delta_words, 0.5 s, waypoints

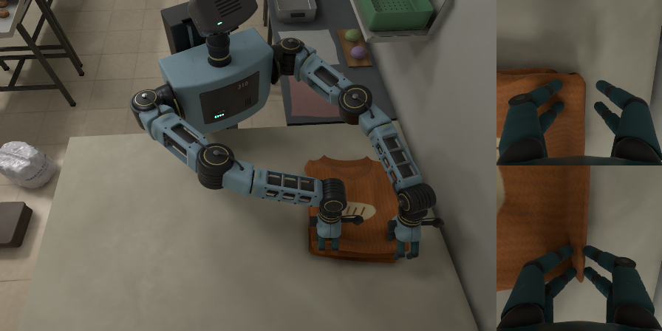R 233 946 299, 9 97 -23, -6 -23 -97, 13, tips 18 -16 131, 19 13 130, -19 14 131, -19 -12 131. L 453 945 285, 14 95 -26, -6 -26 -96, 47, tips 18 31 131, 19 -32 131, -19 -31 132, -19 32 131. Base. Camera 1023, 0 86 51, 100 0 0

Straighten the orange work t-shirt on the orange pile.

R up 1 away 1 tipaway 1 open 21t500488501i500514501m500513501r500485501 L close 1t500500500i500500500m500500500r500500500 B500500500
